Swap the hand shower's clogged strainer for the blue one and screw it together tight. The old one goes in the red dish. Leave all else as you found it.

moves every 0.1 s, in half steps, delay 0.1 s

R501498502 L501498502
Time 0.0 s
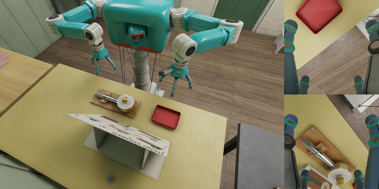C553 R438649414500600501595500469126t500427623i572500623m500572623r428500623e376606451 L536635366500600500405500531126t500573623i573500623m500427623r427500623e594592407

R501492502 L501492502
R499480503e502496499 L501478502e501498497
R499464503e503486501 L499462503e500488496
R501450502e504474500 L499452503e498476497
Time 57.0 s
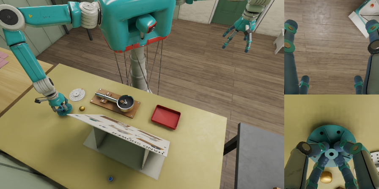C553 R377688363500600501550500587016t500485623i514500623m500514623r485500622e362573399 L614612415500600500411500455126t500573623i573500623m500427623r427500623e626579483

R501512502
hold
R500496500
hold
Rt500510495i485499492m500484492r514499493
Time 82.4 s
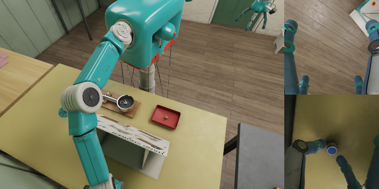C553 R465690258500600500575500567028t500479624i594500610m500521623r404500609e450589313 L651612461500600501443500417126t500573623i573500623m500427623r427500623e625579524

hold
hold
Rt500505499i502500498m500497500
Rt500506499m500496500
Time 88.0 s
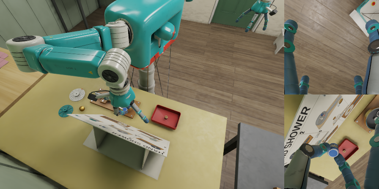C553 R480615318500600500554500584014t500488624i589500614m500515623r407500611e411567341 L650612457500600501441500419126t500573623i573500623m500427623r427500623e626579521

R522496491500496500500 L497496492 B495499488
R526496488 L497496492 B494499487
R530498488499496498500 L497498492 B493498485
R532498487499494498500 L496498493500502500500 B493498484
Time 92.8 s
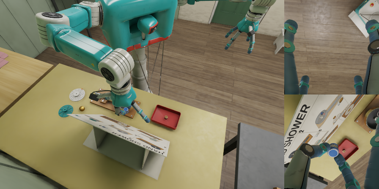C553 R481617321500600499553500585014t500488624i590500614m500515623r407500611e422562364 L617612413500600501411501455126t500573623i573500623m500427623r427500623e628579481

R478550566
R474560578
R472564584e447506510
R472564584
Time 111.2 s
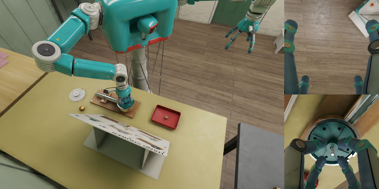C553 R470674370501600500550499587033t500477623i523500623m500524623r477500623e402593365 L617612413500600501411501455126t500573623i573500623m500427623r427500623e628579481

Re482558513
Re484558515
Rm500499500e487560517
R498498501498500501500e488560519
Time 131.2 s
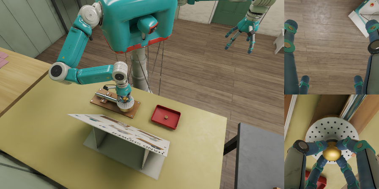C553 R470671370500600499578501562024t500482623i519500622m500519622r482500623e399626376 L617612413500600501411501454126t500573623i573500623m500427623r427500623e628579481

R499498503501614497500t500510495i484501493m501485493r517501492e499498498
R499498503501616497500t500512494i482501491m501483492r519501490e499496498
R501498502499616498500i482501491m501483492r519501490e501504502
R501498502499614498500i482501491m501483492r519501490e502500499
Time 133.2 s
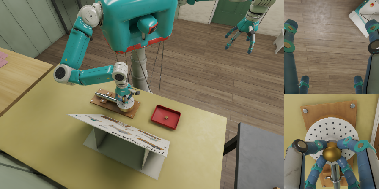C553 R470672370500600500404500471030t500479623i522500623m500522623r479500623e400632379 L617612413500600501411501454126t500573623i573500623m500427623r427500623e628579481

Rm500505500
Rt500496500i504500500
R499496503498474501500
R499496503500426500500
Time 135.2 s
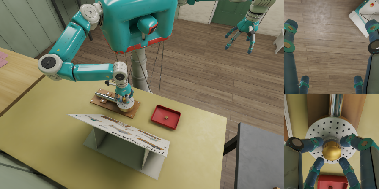C553 R470671370500600499576501565041t500473623i527500623m500527623r473500623e398608369 L617612413500600501411501454126t500573623i573500623m500427623r427500623e628579481

R499498503501386502500
R500496500501384502500
R498496501501384502500
R498496501500386500500e504478495
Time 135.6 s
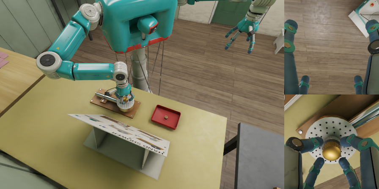C553 R470671370500600500499500600041t500473623i527500623m500527623r473500623e399604368 L617612413500600501411501454126t500573623i573500623m500427623r427500623e628579481

R498498501500386500500
R501498502501386502500
R499496503499384503500
R498496501500384500500
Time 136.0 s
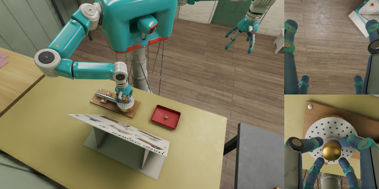C553 R470671370499600499423500563041t500473623i527500623m500527623r473500623e400600366 L617612413500600501411501454126t500573623i573500623m500427623r427500623e628579481

R498498501500412500500t500504501i496500501m500496501r506500500
R498498501500460500500
Rt500505500i495500500m500496500r506500500
Rt500506500i494500500m500494500r506500500
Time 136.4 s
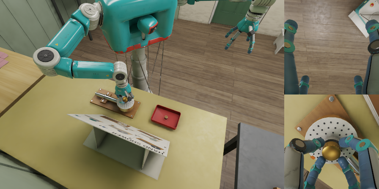C553 R470671370500600499404500528033t500477623i524500624m500524623r478500623e400599366 L617612413500600501411501454126t500573623i573500623m500427623r427500623e628579481

R501496502500528500500t500506500i494500500m500494500r506500500
R501496502500574500500t500505500i494500500m500495500r501500500
R498498501499606498500t500502499i497500499m500497499r504500499
R498498501499616498500t500507497i490500495m500490495r511500495
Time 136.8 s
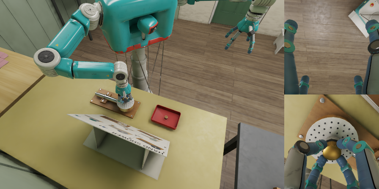C553 R470671370500600499428500570027t500481624i520500624m500521624r480500624e399601367 L617612413500600501411501454126t500573623i573500623m500427623r427500623e628579481

R498498501499616498500t500512494i483500491m500482491r519500491
R498498501499616498500t500515492i480500489m500479489r522500488
R499498503499616498500
R499496503499618498500t500513493m500480490e499510503
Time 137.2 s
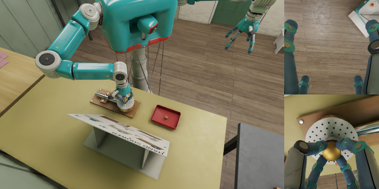C553 R470671370500600499509501600024t500482623i519500623m500519623r481500623e398605368 L617612413500600501411501454126t500573623i573500623m500427623r427500623e628579481

R499496503499616498500
R499496503499616498500
R498494501499618498500
R498496501499616498500
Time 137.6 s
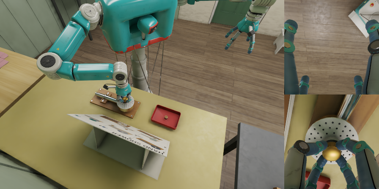C553 R470671370500600499583501556024t500482623i519500623m500519623r481500623e398608369 L617612413500600501411501454126t500573623i573500623m500427623r427500623e628579481

R498496501499616498500
R498494501499618498500
R498496501499618498500
R498496501499616498500
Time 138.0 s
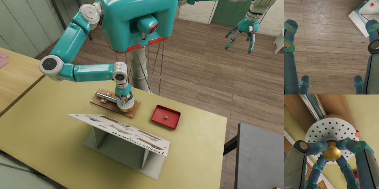C553 R470671370500600500596500471024t500482623i519500623m500519623r482500623e397613371 L617612413500600501411501454126t500573623i573500623m500427623r427500623e628579481

R498496501499618498500
R498496501499616498500
R498496501499616498500
R498496501499616498500
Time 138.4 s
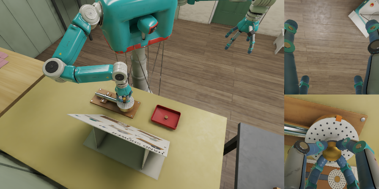C553 R470671370500600500538500407024t500482623i519500623m500519623r482500623e397618373 L617612413500600501411501454126t500573623i573500623m500427623r427500623e628579481

R498496501497618499500
R498496501497618499500e504524510
R498496501499618498500
R498496501499618498500
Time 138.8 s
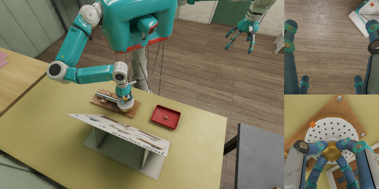C553 R470671370500600500451499413024t500482623i519500623m500519623r482500623e398624375 L617613413500600501411501454126t500573623i573500623m500427623r427500623e628579481

R498496501499616498500
R498496501499616498500
R497496502499592498500t500507497i490500496m500490496r511500496
R497496502498546501500t500501500i499500500m500500501r501500500
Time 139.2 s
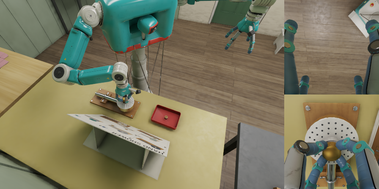C553 R470671370500600500403500475024t500481623i519500623m500519623r481500623e399632379 L617612413500600501411501454126t500573623i573500623m500427623r427500623e628579481

Rt500499500i501500500m500502500r499500500
R498496501500502500500t500498500i502500500m500503500r498500500
R498498501t500497499i503500499m500503499r497500499
Rt500494499i506500499m500506499r493500499
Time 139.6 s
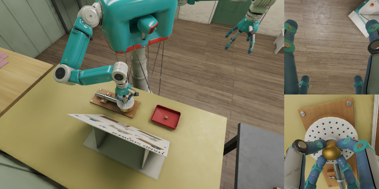C553 R470671370500600500402500482030t500478623i522500623m500522623r479500624e400632379 L617612413500600501411501454126t500573623i573500623m500427623r427500623e628579481

Rt500494500m500505500
Rt500496500i504500500
R499496503500496500500
R499496503500458500500m500501500e495480489
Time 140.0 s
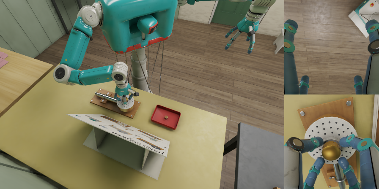C553 R470671370500600500402500480040t500473623i527500623m500526623r473500623e400632379 L617612413500600501411501454126t500573623i573500623m500427623r427500623e628579481

R501498502500412500500
R500498500501390502500
R498496501501384502500
R498496501501384502500
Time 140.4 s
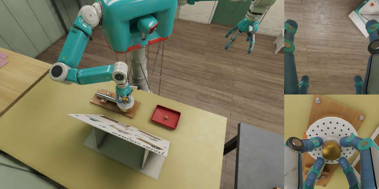C553 R470671370500600499443499418041t500473623i527500623m500527623r472500623e398625375 L617612413500600501411501454126t500573623i573500623m500427623r427500623e628579481

R498498501501382502500
R501498502501382502500
R500498500501382502500
R499498503501384502500
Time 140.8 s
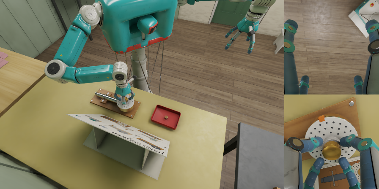C553 R470671370499600499528499404041t500473623i527500623m500527623r472500623e398619373 L617612413500600501411501454126t500573623i573500623m500427623r427500623e628579481

R498496501501384502500
R498496501501382502500
R500496500501382502500
R501498502501382502500
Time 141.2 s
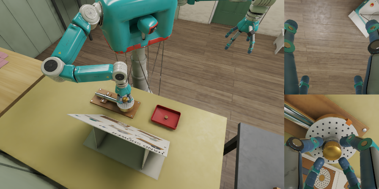C553 R470671370500600499593500462041t500473623i527500623m500527623r472500623e398613371 L617612413500600501411501454126t500573623i573500623m500427623r427500623e628579481

R499498503501384502500
R498496501501384502500
R498496501501384502500
R500498500501382502500
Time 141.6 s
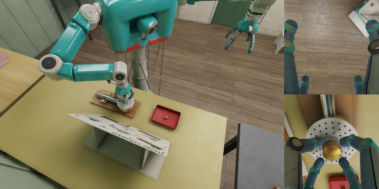C553 R470671370500600499588501548041t500473623i527500623m500527623r472500623e398609369 L617612413500600501411501454126t500573623i573500623m500427623r427500623e628579481

R501498502501382502500e504472491
R499498503501382502500
R498496501501384502500
R498496501501384502500
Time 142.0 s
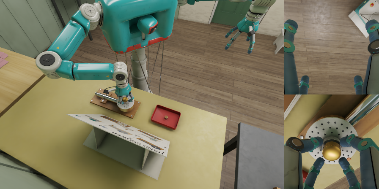C553 R470671370500600500517500599041t500473623i527500623m500527623r472500623e399604367 L617612413500600501411501454126t500573623i573500623m500427623r427500623e628579481

R498498501501384502500
R501498502500382500500
R501498502500382500500
R498496501501382502500
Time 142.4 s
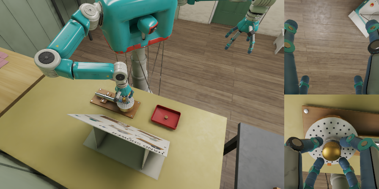C553 R470671370500600499434500575041t500473623i527500623m500527623r472500623e399600367 L617612413500600501411501454126t500573623i573500623m500427623r427500623e628579481

R498496501499388503500t500502500i499500500m500498500r502500500
R500496500500426500500t500504500i496500500m500495500r504500500
R499498503500472500500t500504500r504500500
Rt500504500i496500500m500495500r504500500
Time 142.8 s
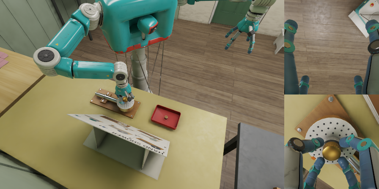C553 R470671370500600499404500529034t500476623i524500623m500523623r475500623e400598366 L617612413500600501411501454126t500573623i573500623m500427623r427500623e628579481

R499498503500504500500t500504500i496500500m500495500r504500500
R498498501500540500500t500504500i496500500m500495500r504500500
R500498500499586498500t500504500i496500500m500495500r504500500
R500498500499610498500t500499500i496500500m500500499r505500500
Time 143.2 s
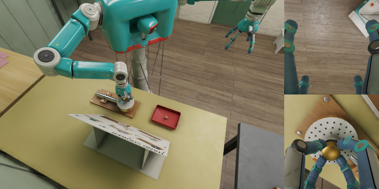C553 R470671370500600499418500558027t500480623i520500623m500520624r479500623e400600366 L617612413500600501411501454126t500573623i573500623m500427623r427500623e628579481

R499498503499616498500t500501499i498500499m500495498r503500499
R499498503499618498500t500507497i491500496m500487495r510500496
R500498500499618498500t500513495i484500492m500481491r517500491
R500498500499616498500t500514494i481500490m500479489r519500490
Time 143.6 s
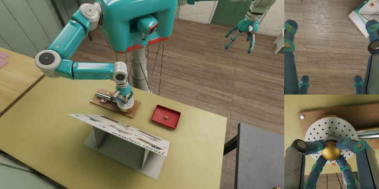C553 R470671370499600500493500600025t500481623i519500622m500519623r480500623e399604367 L617612413500600501411501454126t500573623i573500623m500427623r427500623e628579481

R500496500499616498500r519500490
R500496500499616498500
R500496500499618498500e498512504
R500496500499618498500
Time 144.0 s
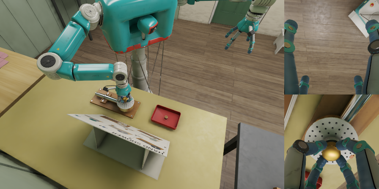C553 R470671370500600500573500568024t500481623i518500622m500519623r481500623e398607369 L617612413500600501411501454126t500573623i573500623m500427623r427500623e628579481

R500496500499618498500
R498496501499616498500
R498496501499616498500
R498496501499616498500
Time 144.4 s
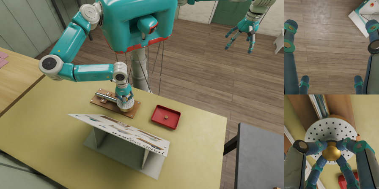C553 R470672370500600500599500486024t500481623i518500622m500519623r481500623e398612370 L617612413500600501411501454126t500573623i573500623m500427623r427500623e628579481

R498496501499618498500
R498496501499618498500
R498496501499616498500
R498496501499616498500
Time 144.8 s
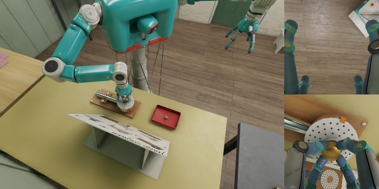C553 R470671370500600500551500414024t500481623i518500622m500519623r481500623e397617372 L617612413500600501411501454126t500573623i573500623m500427623r427500623e628579481

R498498501499616498500
R497498502499618498500
R497496502499618498500
R497496502498618501500e505524511
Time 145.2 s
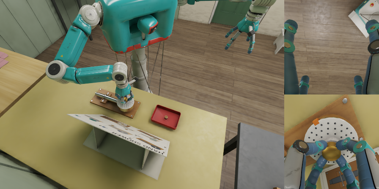C553 R470672370500600500465500406024t500481623i519500622m500519623r481500623e398624375 L617612413500600501411501454126t500573623i573500623m500427623r427500623e628579481

R497496502498616501500
R497498502499616498500
R498498504499614498500t500511494i485500493m500482491r515500493
R498496504499580498500t500505498i494500498m500492497r507500498
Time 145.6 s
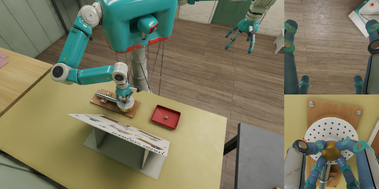C553 R470672370500600500405500467024t500481623i519500622m500518623r481500623e399630378 L617612413500600501411501454126t500573623i573500623m500427623r427500623e628579481

R499496503498532501500t500499500i501500500m500501500r499500500
Rt500498500i502500500m500502500r498500500
R499498503500500500500t500497500i503500500m500503500r497500500
Rt500497500i503500500m500504500r496500500
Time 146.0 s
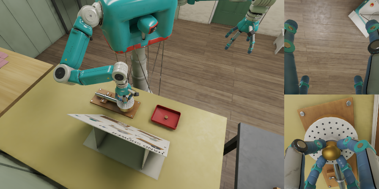C553 R470671370499600499402499481030t500478623i521500623m500521623r478500623e400632379 L617612413500600501411501454126t500573623i573500623m500427623r427500623e628579481

Rt500495500i505500500m500507500r495500500
hold
Rr497500500
R498498501500488500500i502500500m500501500
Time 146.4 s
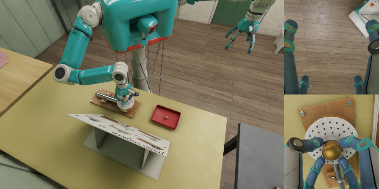C553 R470672370500600499402499481040t500473623i526500623m500527623r474500623e400632379 L617612413500600501411501454126t500573623i573500623m500427623r427500623e628579481

R498498501500446500500
R500496500501404502500
R500496500501386502500
R500498500501384502500
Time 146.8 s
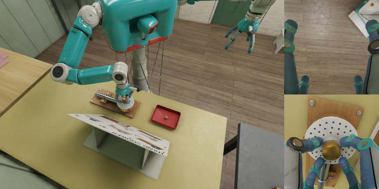C553 R470672370499600499431499428041t500473623i527500623m500527623r473500623e398627376 L617612413500600501411501454126t500573623i573500623m500427623r427500623e628579481

R499498503501382502500e494464483
R499496503501382502500
R498496501503382501500
R500496500503384501500
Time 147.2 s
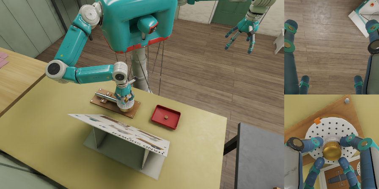C553 R470672370500600499514499401041t500473623i527500623m500527623r473500623e398619373 L617612413500600501411501454126t500573623i573500623m500427623r427500623e628579481

R500498500501384502500
R498498501501382502500
R499496503501382502500
R499496503501384502500
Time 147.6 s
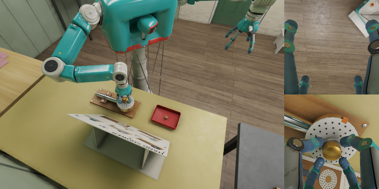C553 R470671370499600499585500448041t500473623i527500623m500527623r473500623e398614371 L617612413500600501411501454126t500573623i573500623m500427623r427500623e628579481

R500498500501382502500
R500498500501382502500
R498498501501382502500
R498496501501384502500
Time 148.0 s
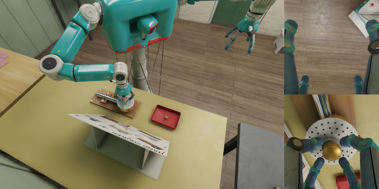C553 R470672370499600499594501534041t500473623i527500623m500527623r473500623e398609369 L617612413500600501411501454126t500573623i573500623m500427623r427500623e628579481

R499496503501384502500
R501496502500384500500
R500498500501382502500
R498498501501382502500
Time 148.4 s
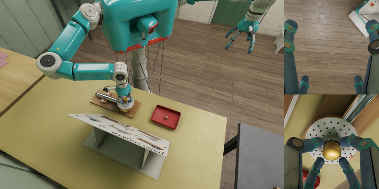C553 R470672370499600499532501595041t500473623i527500623m500527623r473500623e399605368 L617612413500600501411501454126t500573623i573500623m500427623r427500623e628579481

R499498503501384502500
R499496503501384502500
R500496500501382502500e507476493
R500498500501382502500
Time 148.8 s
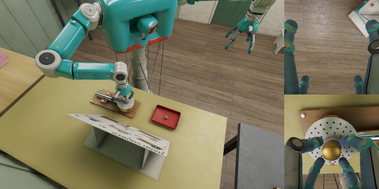C553 R470671370499600500446500584041t500473623i527500623m500527623r473500623e400601367 L617612413500600501411501454126t500573623i573500623m500427623r427500623e628579481

R498498501500384500500
R498496501500396500500t500505500i496500500m500494500r505500500
R499496503500438500500
Rt500505500i496500500m500494499r505500500
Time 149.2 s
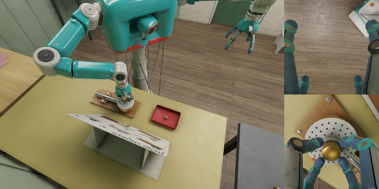C553 R470671370500600499404500529034t500476623i525500623m500523624r476500623e400598366 L617612413500600501411501454126t500573623i573500623m500427623r427500623e628579481

Rt500505500i496500500m500494499r505500500
R498498501500512500500t500505500i496500500m500495500r505500500
R498498501500556500500t500505500i496500500m500500501r505500500
R498498501500598500500t500499500i496500501m500501500r501500500
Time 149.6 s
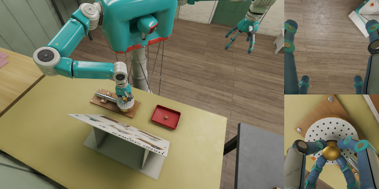C553 R470671370500600499411500545027t500480624i521500623m500520624r480500624e400599366 L617612413500600501411501454126t500573623i573500623m500427623r427500623e628579481

R498498501499614498500t500503498i498500499m500496498r503500498
R498500501499616498500t500508496i491500496m500487495r511500495
R500498500499616498500t500514494i484500492m500481491r519500491
R500498500499618498500t500515493i482500490m500479489r521500489
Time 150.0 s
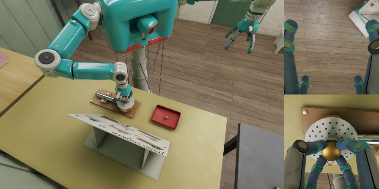C553 R470672370500600500477500597024t500481623i519500623m500519623r481500623e399603367 L617612413500600501411501454126t500573623i573500623m500427623r427500623e628579481

R498496501499618498500
R498496501499616498500t500510496i488500495m500485494r514500494
R498496501499618498500
R498496501499618498500
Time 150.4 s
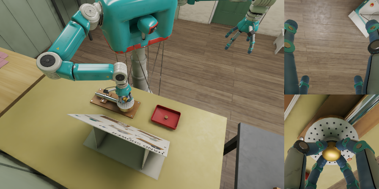C553 R470672370500600500561500579024t500481623i519500623m500519623r481500623e398607369 L617612413500600501411501454126t500573623i573500623m500427623r427500623e628579481

R498496501499618498500i488500494m500485493
R498496501499618498500e500514504
R498496501499616498500t500510495i487500494m500484492r516500493
R498496501500616500500t500512494i485500492m500482491r517500491
